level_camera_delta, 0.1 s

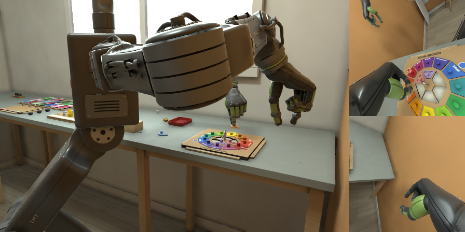R 264 151 593, 1 100 0, 97 -1 24, 13, tips 15 27 124, 15 67 125, 7 44 74, -10 40 66, -22 39 60. L 245 277 1047, 12 99 0, -6 1 100, 0, tips 15 -36 125, 17 -57 126, 6 -45 63, -10 -43 56, -22 -42 51. Base. Camera 372, 0 23 97, 100 0 0

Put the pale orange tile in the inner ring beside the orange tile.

R500500500500500500499t500500500i500500500m500500500r500500500l500500500 L500530498500501500499t501491498i501509497m500500501r500501500l500500500 B500500500
